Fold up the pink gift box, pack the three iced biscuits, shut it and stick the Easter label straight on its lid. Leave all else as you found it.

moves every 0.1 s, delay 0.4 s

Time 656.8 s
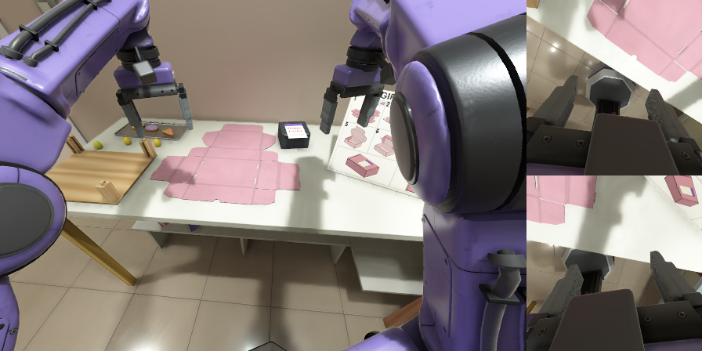C543 R549559352500600500595500530094e532512270 L445558348500600500595500530094e440534270 E482543

hold
R500498500 L500498500e500498500
R500493500e500493500 L500493500e500493500
R500486500e500486500 L500486500e500486500
R500478499e500479500 L500478500e500480501
R500471499e501474500 L500471500e501480503
R500467499e502472500 L500467500e502482506
R500468500e502472500 L500468500e502482506
R500471500e501473500 L500471500e501478503
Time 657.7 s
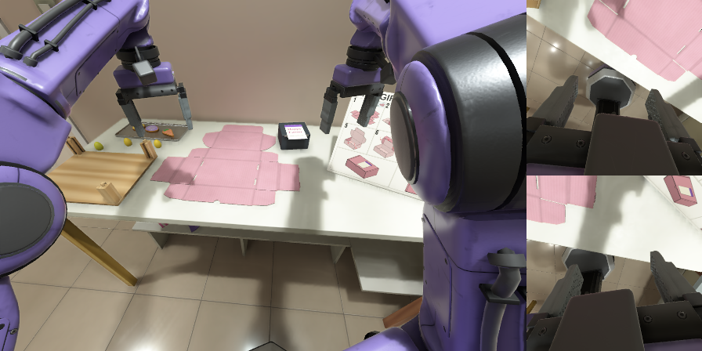C543 R549559352500600500595500530094e532512270 L445558348500600500595500530094e440534270 E482543

R500474500e500474500 L500474500e500474500
R500475500e500474500 L500475500e500473499
R500475500e500475500 L500475500e500473499
R500474500e500474500 L500474500e501475501
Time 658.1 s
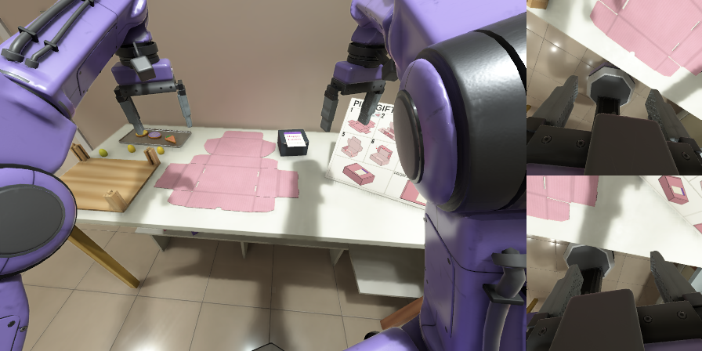C543 R549557352500600500595500530094e533512270 L445556348500600500595500530094e441536272 E482543

R500474500e500474500 L500473500e500475500
R500475500e500474500 L500474500e500473499
R500475500e500474500 L500475500e499472499
R500476500e499474500 L500476500e499470497
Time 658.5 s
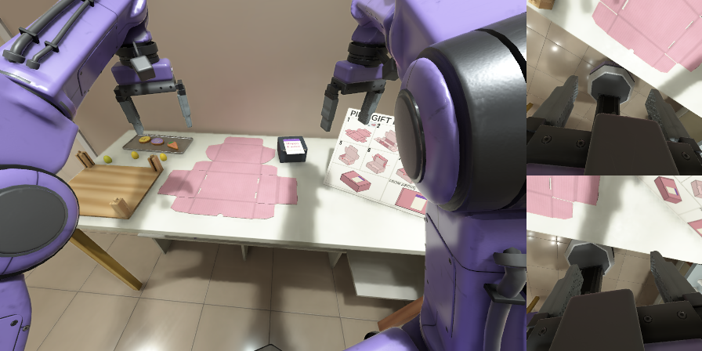C543 R549557352500600500595500530094e533512270 L445556348500600500595500530094e441536272 E482543

R500479500e497475500 L500479500e498465494
R500486500e497482500 L500486500e498472494
hold
hold
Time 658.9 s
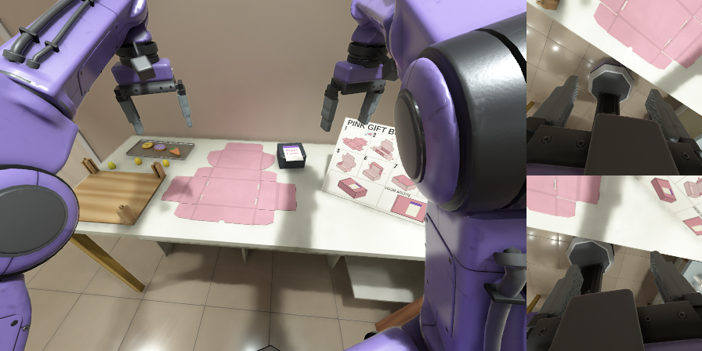C543 R549557352500600500595500530094e533512270 L445557348500600500595500530094e441536272 E482543

hold
hold
hold
hold
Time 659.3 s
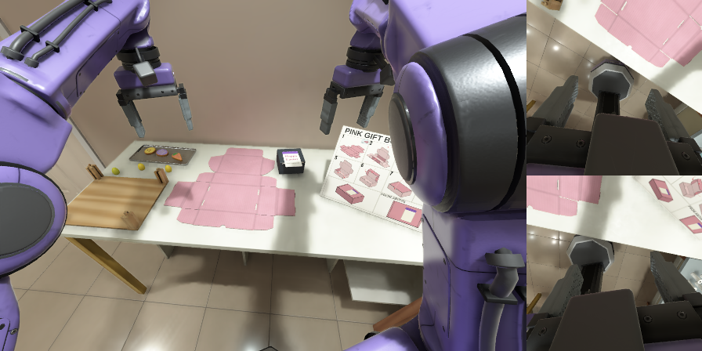C543 R549559352500600500595500530094e532512270 L445558348500600500595500530094e440534271 E482542

hold
Re510496498
R500500500e517493496
Re518493496
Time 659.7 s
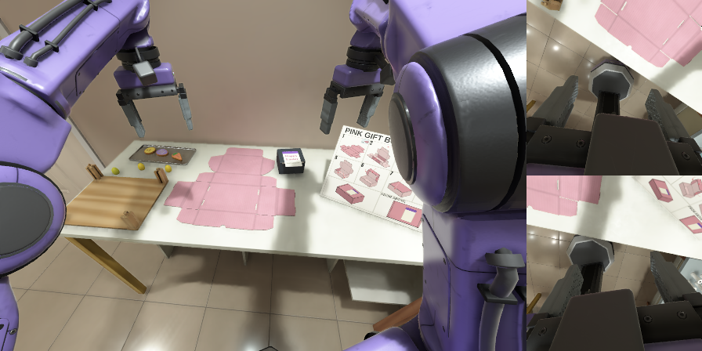C543 R549559352500600500595500530094e532512270 L445558348500600500595500530094e440534270 E482543

hold
hold
hold
hold
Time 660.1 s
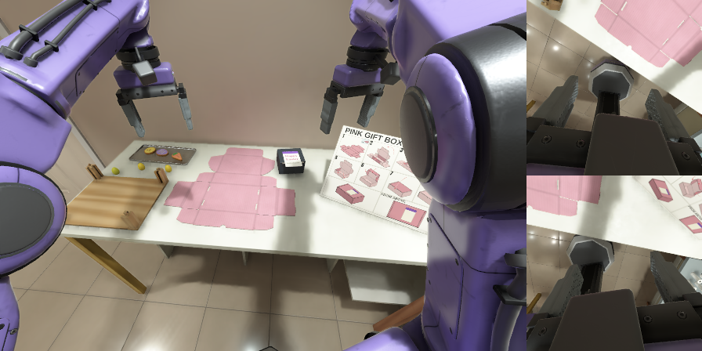C543 R549559352500600500595500530094e535511269 L445558348500600500595500530094e440534270 E482543

B503500498
B513500491
B528499479
L500501504 B543499467
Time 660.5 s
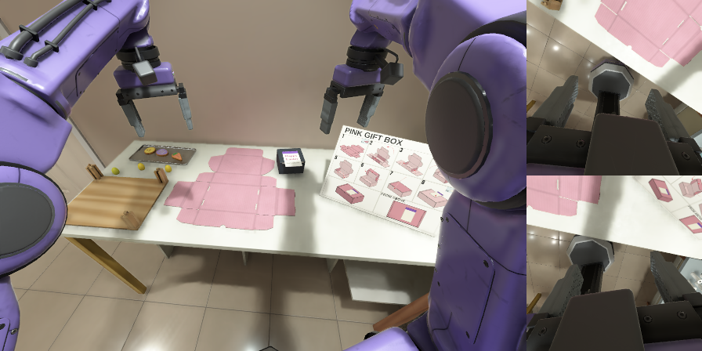C543 R549559352500600500595500530094e537510269 L445558348500600500595500530094e440534270 E482543

R500503507 B554498458
R501503506 B562498454
B564497451
L502499499 B561497454
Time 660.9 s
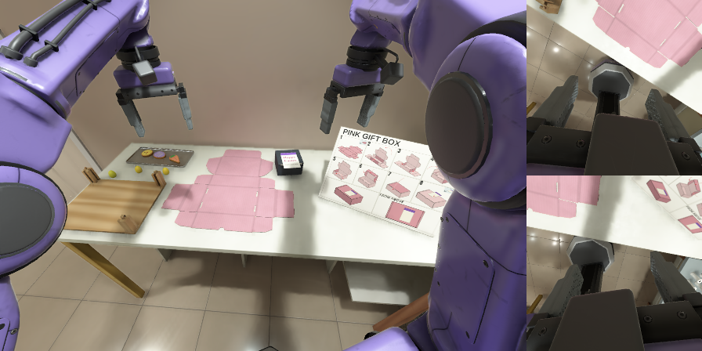C542 R549558352500600501595500530094e537511271 L445557349500600501595500530094e440534273 E482543

B553498459
B542499470
L500498497 B528499480
R499498496
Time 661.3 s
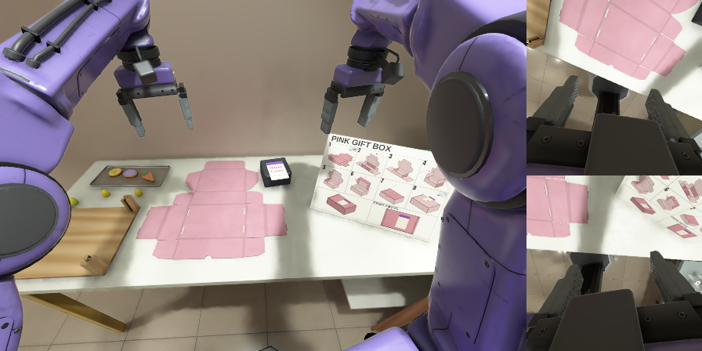C543 R549559352500600500595500530094e537510268 L445558348500600500595500530094e441535270 E482542

R499498495 L499497495
hold
hold
R499500502
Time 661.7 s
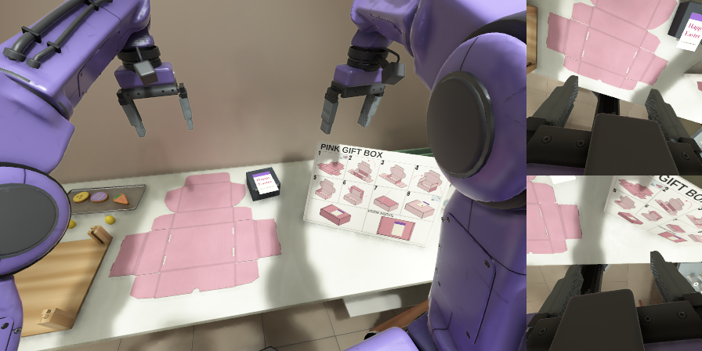C543 R550559351500600500595500530094e537510267 L445559348500600499595500530094e440535269 E482542

hold
L500501501
hold
hold
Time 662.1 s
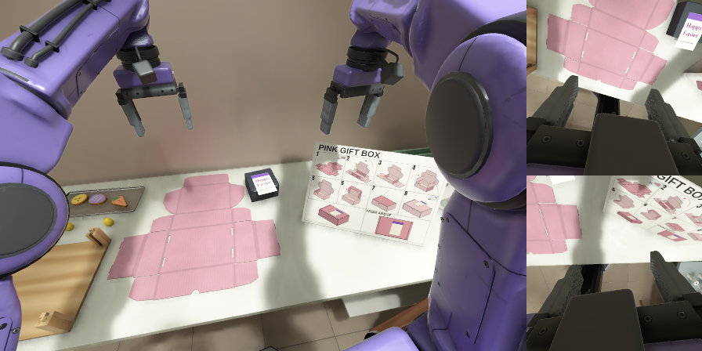C542 R549559352500600500595500530094e537510270 L445558349500600500595500530094e440535272 E482543

hold
hold
hold
E510506
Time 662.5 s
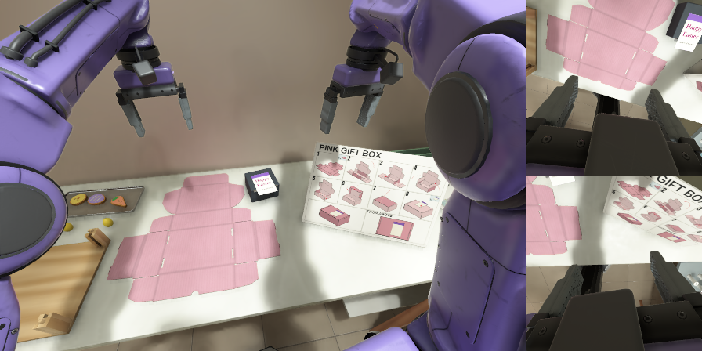C543 R549559352500600500595500530094e537510269 L445558348500600500595500530094e440534270 E482542

E535520
E567537
E590549
E592550
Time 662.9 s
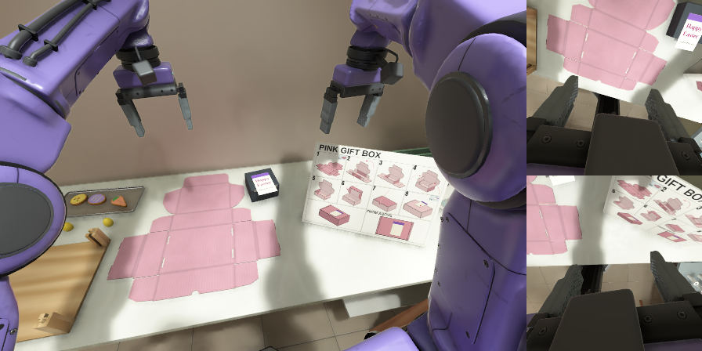C543 R549559352500600500595500530094e537510269 L445558348500600500595500530094e440534270 E482543

E570538
hold
hold
hold
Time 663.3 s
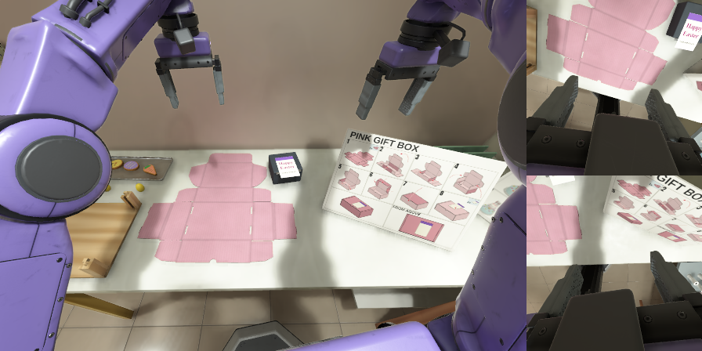C549 R573556341500600500599500511094e545508262 L470555358500600500599500511094e450531283 E493549

hold
hold
hold
hold
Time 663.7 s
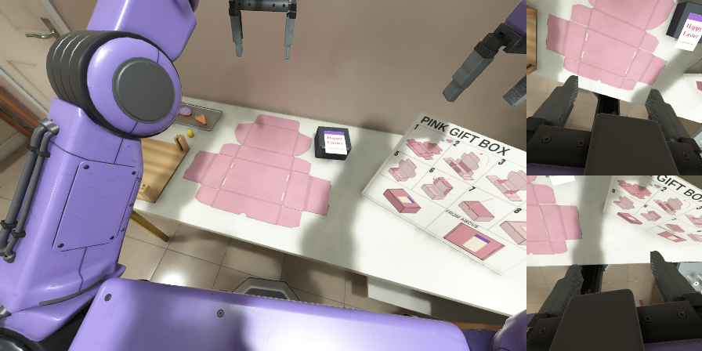C556 R598553322500600500599500487094e552505252 L502552363500600500599500487094e464529295 E507556

L499502501
L494509505499499500500
L486522513497498500500
L476538521495498499500e482511516
L466555527494497499500e473515521
L458570530494498499500e465518523
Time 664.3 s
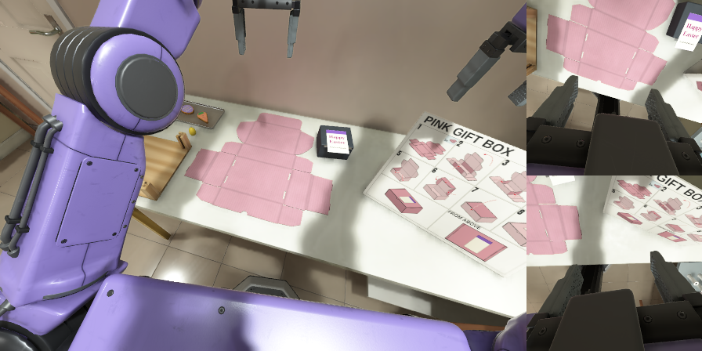C556 R598553322500600500599500486094e552505252 L503553363500600500599500487094e465529295 E507556

L452583530495499500500e461524525
L449591528496502501500e457530523
L449595524498504501500e454534521
L450595519501507500500e452535518
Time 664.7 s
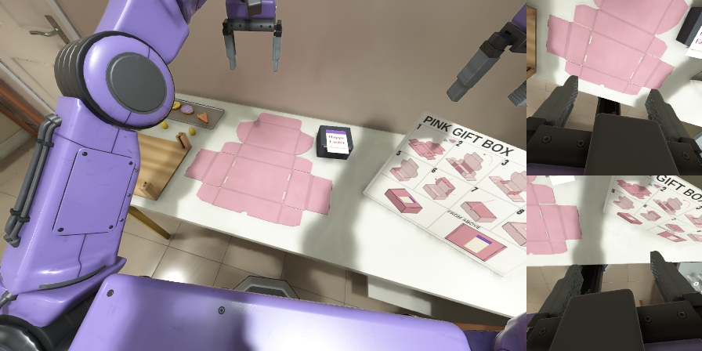C556 R598553322500600500599500486094e552505252 L494567370501600494599499490094e460532299 E507556

L453590515503508500500e452536512
L457581511505510500500e456534508
L463569508507510500500e459530504
L470556505507510499500e465525501
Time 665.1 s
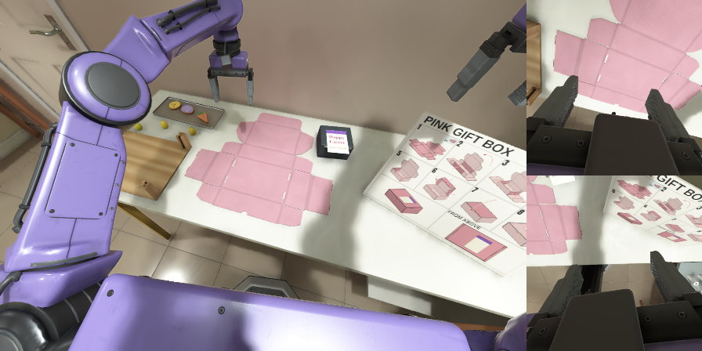C556 R598553322500600500599500486094e552505252 L477599380500599489599499487094e446542308 E507556

L478541504507508499500e471520499
L485527503505506499500e481513498
L493514502e489509499
Le496503499
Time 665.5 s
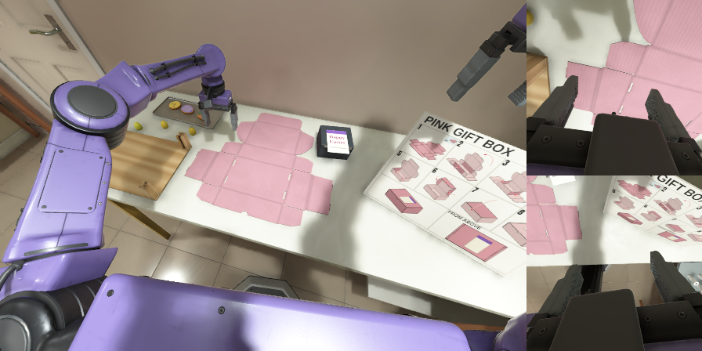C556 R598553322500600500599500486094e552505252 L462627384499600494597499476094e430554312 E507556

hold
hold
hold
L499500500
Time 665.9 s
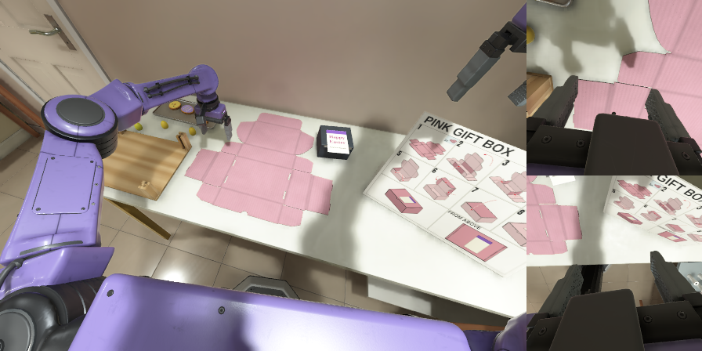C556 R598553322500600500599500486094e552505252 L457636385500600500595500469094e423560312 E507556

hold
hold
hold
hold
R500501500
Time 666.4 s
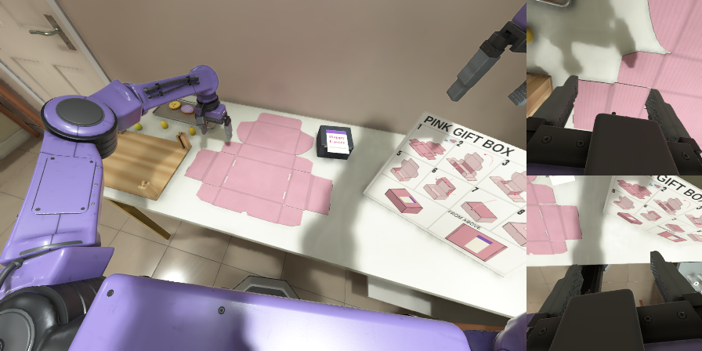C556 R598553322500600500599500486094e552505252 L457636385500600500595500469094e422560312 E507556

R498506502498500499500
R495516505495501498500e503503508
R491530510490502497500e505505514
R486543513487502495500e509508520 L499500500
R481555516484502492500e509512526
R475565517483501490500e510516530
R469573518484500488500e512520535
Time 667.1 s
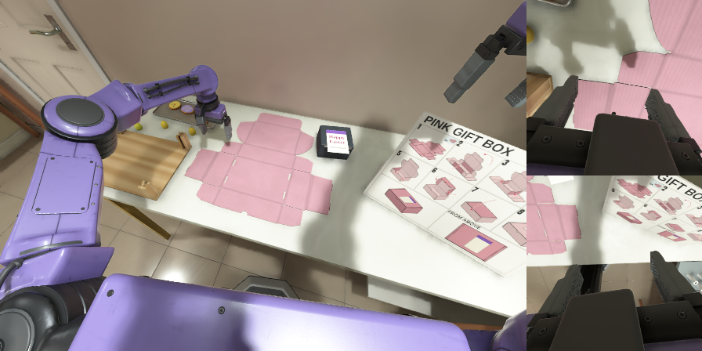C556 R598555323501600498599499486094e552505253 L457636385500600500595500470094e422560312 E507556

R463578517486499487500e513524537
R456581516490497487500e514528537
R448581515494496489500e514531537
R439579514499495492500e514534536
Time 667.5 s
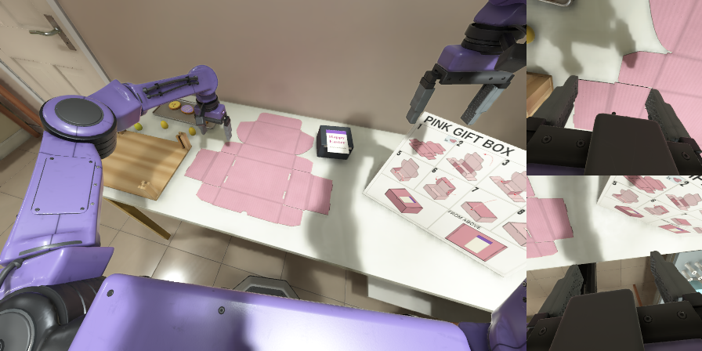C556 R592573328509598480598488485094e555509262 L456636385500600500595500469094e422560312 E507556

R432574513504495495500e515537534
R426567512509496499500e515539531
R423558511513499503500e516539527
R421547511515502508500e515538523
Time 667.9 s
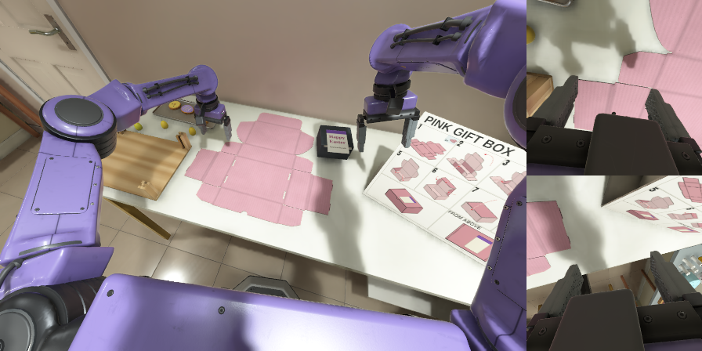C556 R577601333524591466595471490094e560518275 L456636385500600500595500469094e422560311 E507556

R423535511516504511500e514536519
R428524512515506513500e514535515
R436514512514508514500e513532512
R446507512512510514500e512529510
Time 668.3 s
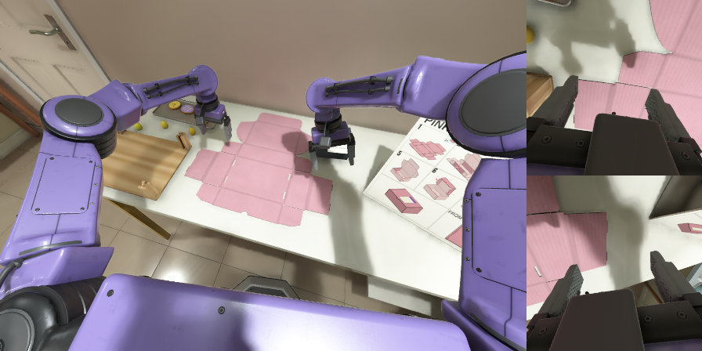C556 R553626338529592473594468493094e565532286 L457636385500600500595500469094e422560311 E507556

R457502511511510513500e511522507
R468500509508508511500e508517505
R479499507506505508500e505511503
R489499504e503506501
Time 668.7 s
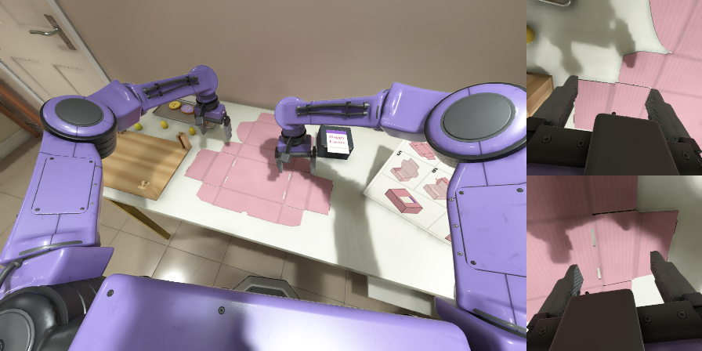C556 R527636343515598489597483482094e569545293 L457636385500600500595500469094e422560312 E507556

Re502502500
hold
R500500499500500500500
hold
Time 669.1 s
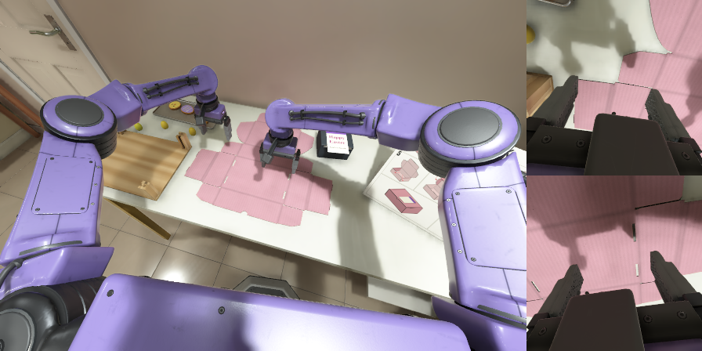C556 R514637346501600499596498470094e572552295 L456637385500600500595500470094e422560312 E507556

hold
R500515499 L499508500500500500460
R499531499 L497517500500500501460
R499544499500501500500e494523506 L495531500500500501460
R499543500e494525506 L495538500500500501460
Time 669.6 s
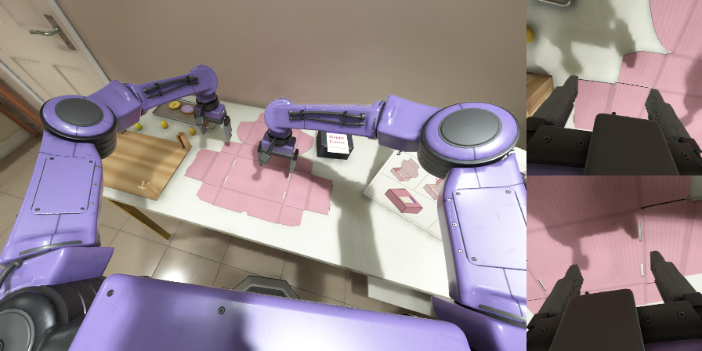C556 R513636347500600500595500470094e572552295 L456636385500600500595500470094e422560312 E507556

R500534500e497521504 L496538500501500500460
R500523499500500500500 L498531500501500500485
R500511500 L502519499
L504511498
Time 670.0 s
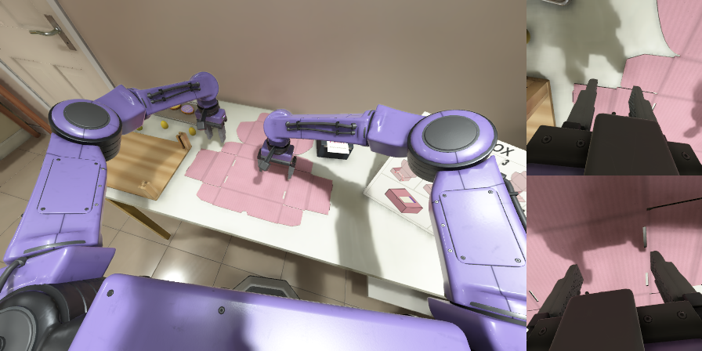C556 R512647346500600500595500469094e570557296 L455643385499600500595500470030e422562312 E507556

L506505499
L507503499
L506499500
L504498500
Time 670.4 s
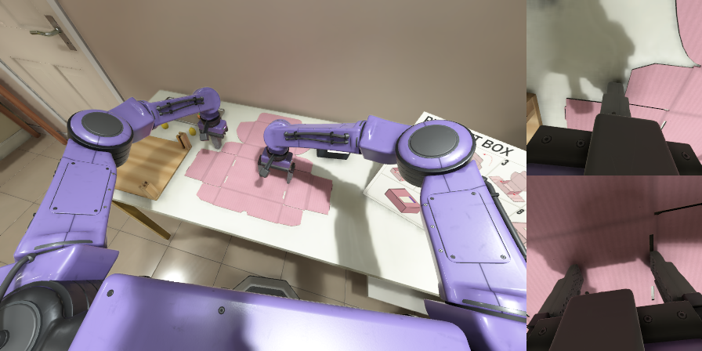C556 R512653347500600500595500469094e570562298 L455653385499600500595501470000e424568314 E507556

L502494501
L503491500
L504485500
L506481499
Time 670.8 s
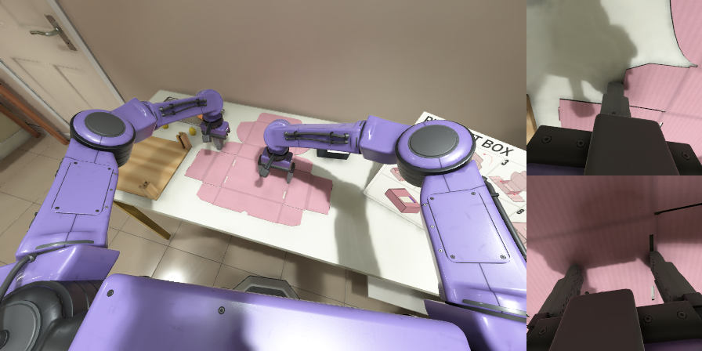C556 R512653347500600500595500469094e570562298 L457654385499600501595501470000e425568314 E507556

L509476498
L513473497e498486498
L519473495e500486498
L525476494e504488499
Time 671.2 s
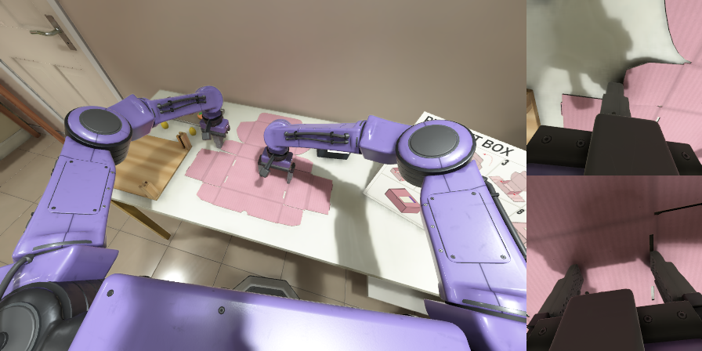C556 R512653347500600500595500469094e570562298 L457650384499600501595501470000e424566313 E507556

L530481492
L534488491
L538496490
L541505489
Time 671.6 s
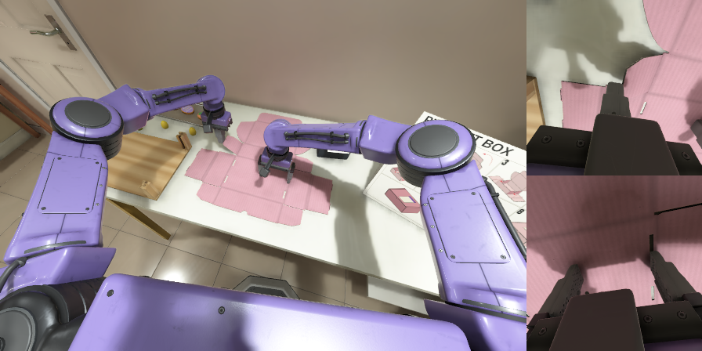C556 R512653347500600500595500469094e570562298 L462641383499600501595501470000e424561313 E507556

L539516490
L534526491
L525534494e516518505
L516538497
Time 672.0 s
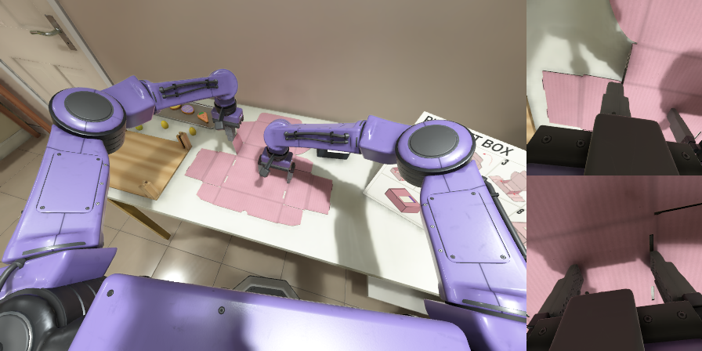C556 R512653347500600500595500469094e570562298 L473636380499600501595501470000e428557313 E507556

L507538500
L504532501
L504519500
L501511500
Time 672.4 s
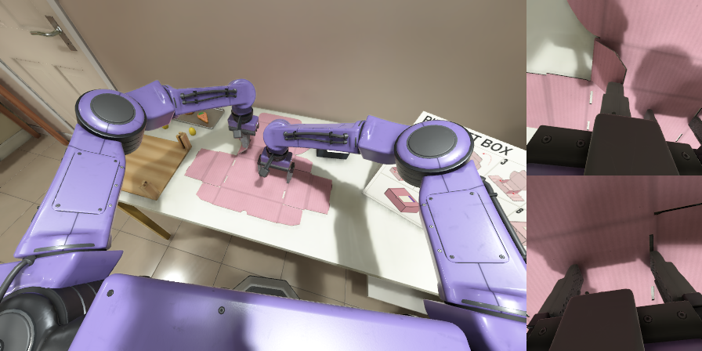C556 R512653348500600501595500469094e569562298 L486642376501600500595500470000e435559315 E507556

L496498501
L490488500
L482481491
L475480480
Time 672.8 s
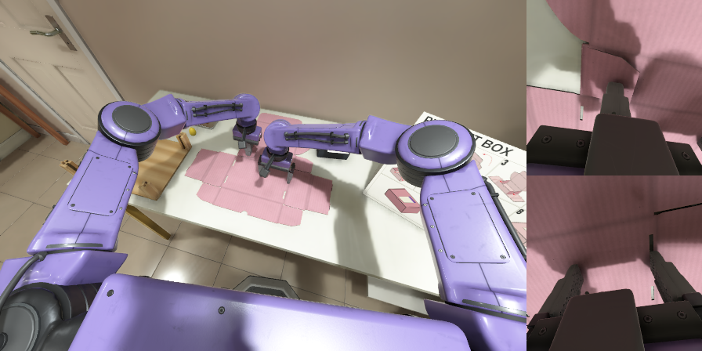C556 R512653347500600500595500469094e569562298 L487652375499600501595501470000e438565315 E507556

L466487470e453476488
L459495465
L454501463
L452502462
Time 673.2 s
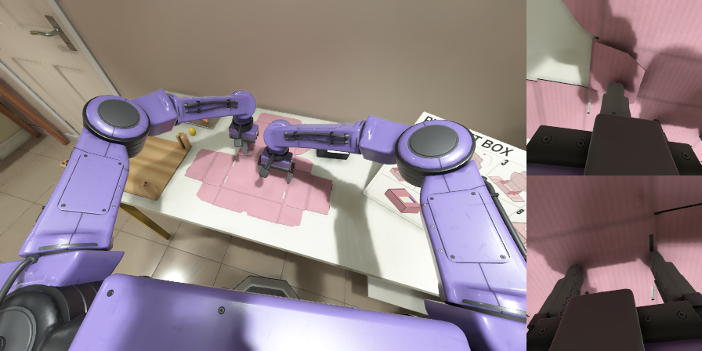C556 R512653347500600500595500469094e569562298 L483647373499600501595501470000e435562314 E507556

L451503462
L451503462e449494470
L451503462e449500467
L452503462
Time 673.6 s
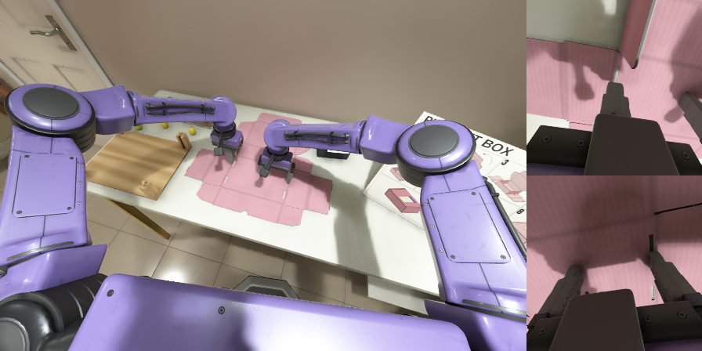C556 R512653347500600500595500469094e570562298 L469645361500600501595501469000e418553310 E507556

L455506465
L462511470
L475518481
L488523491
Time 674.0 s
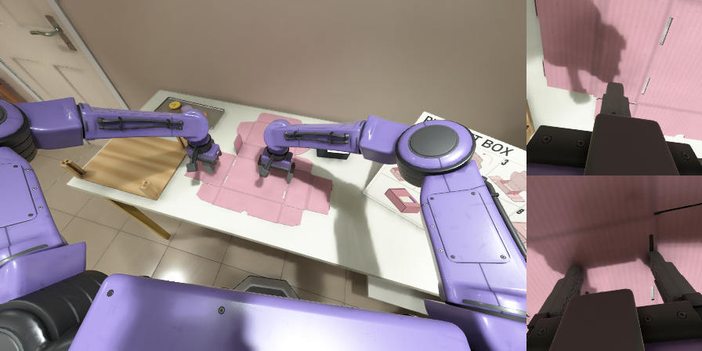C556 R512653347500600500595500469094e569562298 L452646348500600501595501469000e400551300 E507556

L499521498
L504514500
L507506500
L507501499e502502503
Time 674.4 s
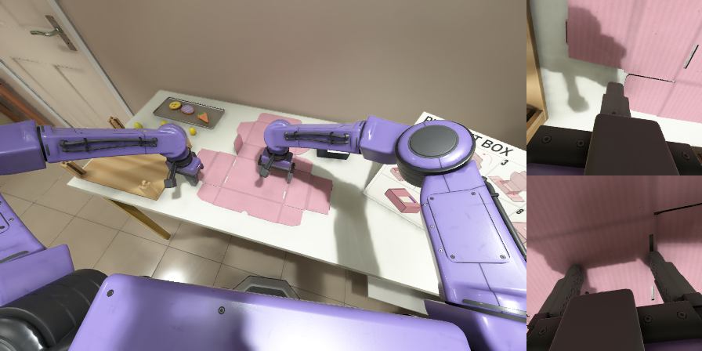C556 R512653347500600500595500469094e570562298 L440650338500600501595500470000e387553289 E507556

hold
L503498500
L502495500
L502490500
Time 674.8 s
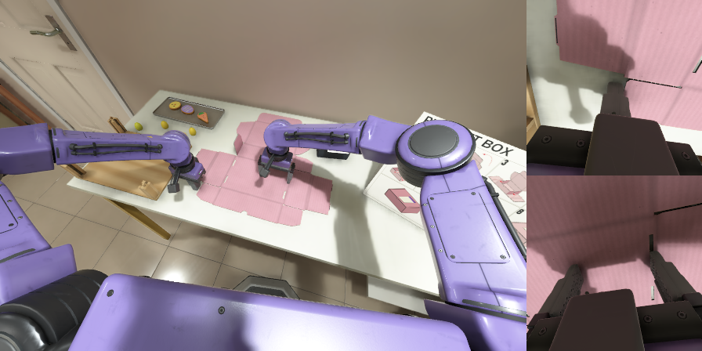C556 R512653347500600500595500469094e569562298 L441654337499600501595501470000e388554291 E507556

L503485500
L505480500
L509476499
L513474497
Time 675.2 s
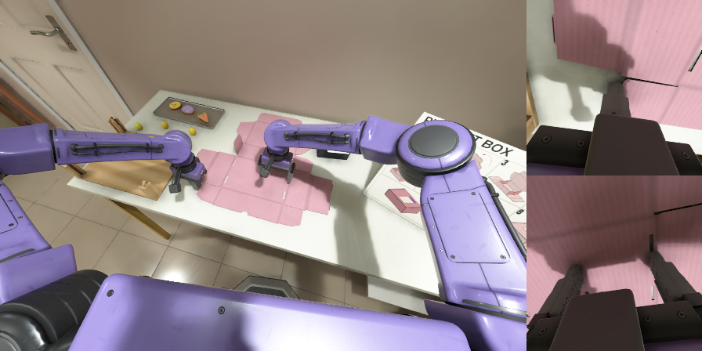C556 R512653347500600500595500469094e570562298 L442653337499600501595501470000e388555291 E507556

L519474496
L524476494e508488502
L530481493e512489507
L534487491
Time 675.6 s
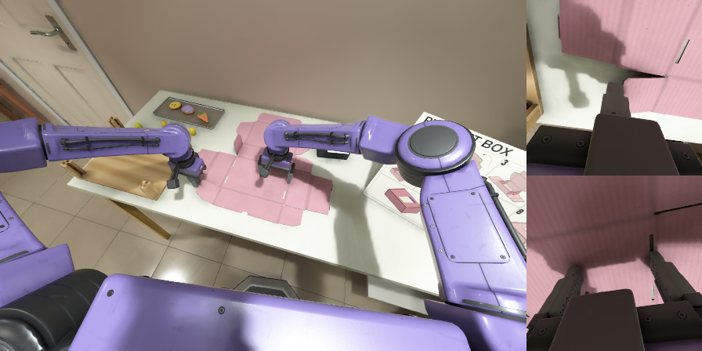C556 R512653347500600500595500469094e570562298 L443646336499600501595501470000e387552289 E507556

L538496490
L540505489
L538516490
L533526491e527504523
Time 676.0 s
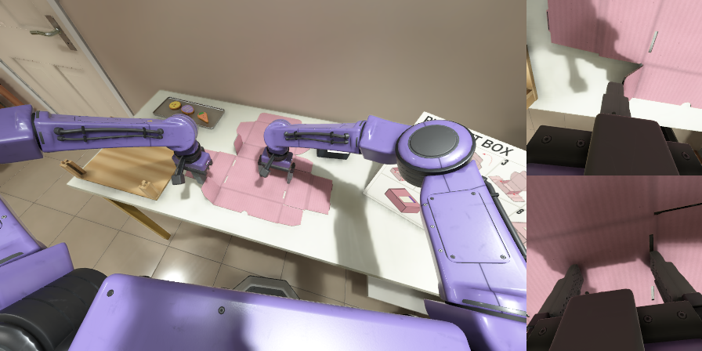C556 R512653347500600500595500469094e570562298 L452637334499600501595501470000e390547290 E507556

L526531494e523509521
L520531495e518513518
L513529497
L508526498
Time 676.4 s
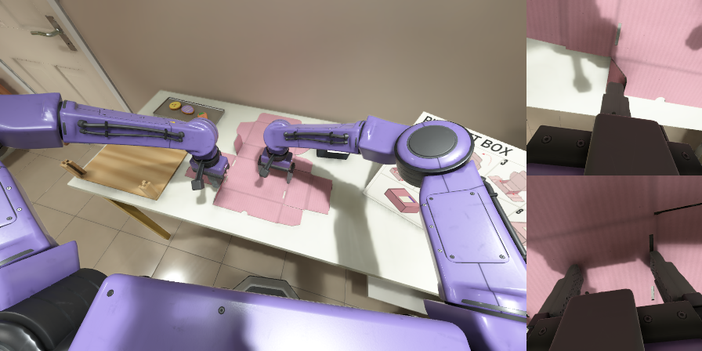C556 R512653347500600500595500469094e569562298 L464639330499600501595501470000e398543295 E507556

L504518500
L501511501
L497497503
L493488507
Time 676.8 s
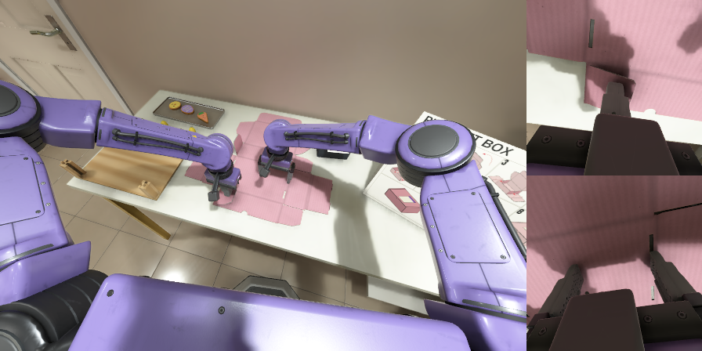C556 R512653347500600500595500469094e569562298 L471649328499600501595501470000e407546302 E507556

L490481519
L491480528
L495486525e497501499
L499494515e498502500
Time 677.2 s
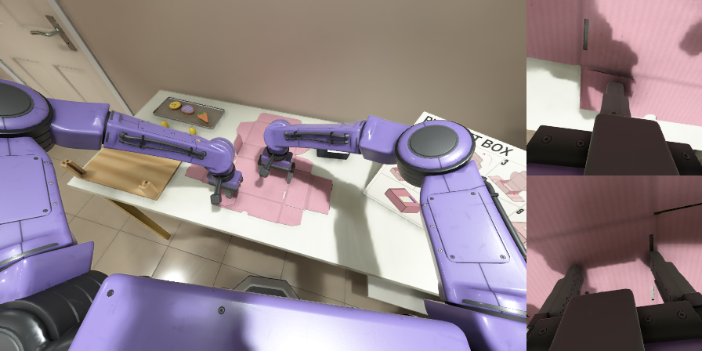C556 R512653347500600500595500469094e569562298 L472651328499600501595501470000e408548304 E507556

hold
hold
hold
hold
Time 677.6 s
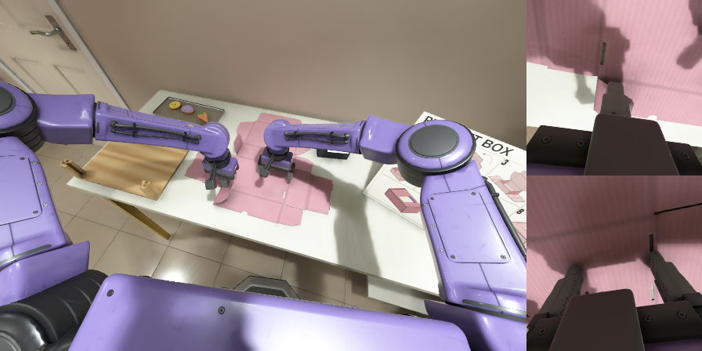C556 R512653347500600500595500469094e570562298 L469645335500600500595501470000e406546302 E507556

hold
hold
L501502502
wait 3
R500500500 L508504514500500500530
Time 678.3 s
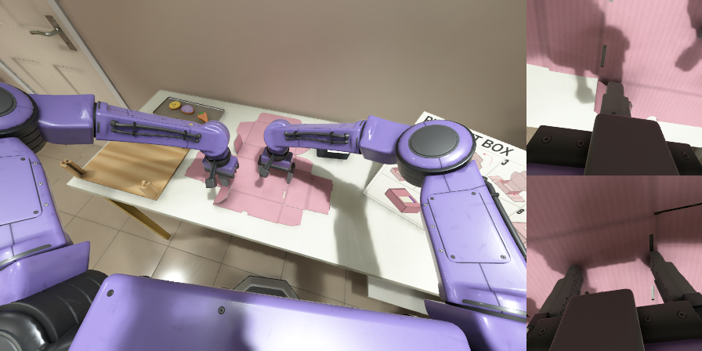C556 R512653347500600500595500469094e570562298 L469644336499600501595501470000e406547302 E507556

R503492500500500500466 L517508528500500500540
R518482503 L526512542500500500540
R537473508500500500460e529484493 L530513546500500500540e537520522
R553477510499500500475e538489491 L528514541500500500540
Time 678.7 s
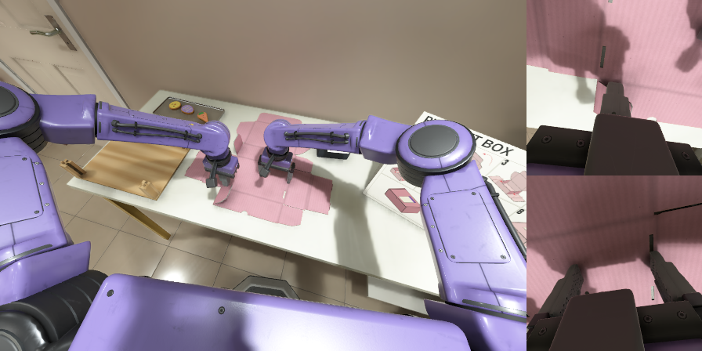C556 R512653347500600500595500469094e570562298 L469645336499600501595501470000e406547302 E507556

R558486511499500500467e540495489 L523515533500500499518
R560497512e537500489 L514516521
R560503513500500500485e533504490 L506516510
R557508512e529506490 L501511503501500500500
